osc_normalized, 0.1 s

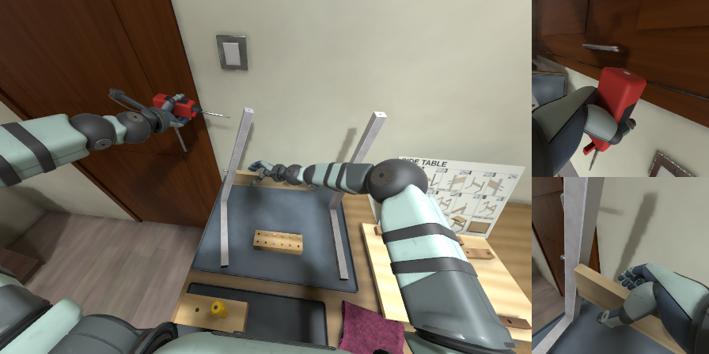R 607 111 172, -12 74 -67, 97 24 9, 64, tips 13 2 104, 18 79 105, 3 77 105, -10 80 102. L 652 312 450, 87 -38 32, -42 -23 88, 10, tips 18 -26 101, 18 -50 103, 3 -46 101, -10 -54 101. Base. Head 6 48. Camera 134 10 700, 67 6 -74, 10 -100 0

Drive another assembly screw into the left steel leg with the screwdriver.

[0.000, 0.000, 0.000, 0.000, 0.000, 0.000, -0.56, 0.000, 0.000, 0.000, 0.000, 0.000, 0.000, 0.000, 0.000, 0.000, 0.000, 0.000, 0.000, 0.000, 0.000, 0.000, 0.000, 0.000, 0.000, 1.00, 0.000, 0.000, 0.000, 0.000, 0.000, 0.000, 0.000, 0.000, 0.000, 0.000, 0.000, 0.000, 0.000, 0.000, 0.000, 0.000, 0.000]
